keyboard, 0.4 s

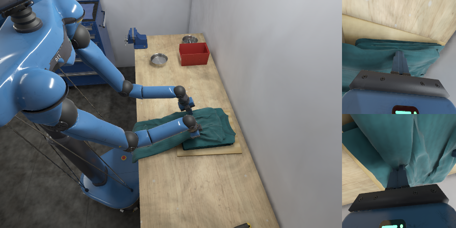R 191 1035 597, 34 91 22, -17 -17 97, 4. L 163 1039 764, 41 91 2, 90 -41 17, 0. Base. Camera 1991, 2 81 58, 100 -3 0

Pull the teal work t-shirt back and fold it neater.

R> d1 r12 s3 x1
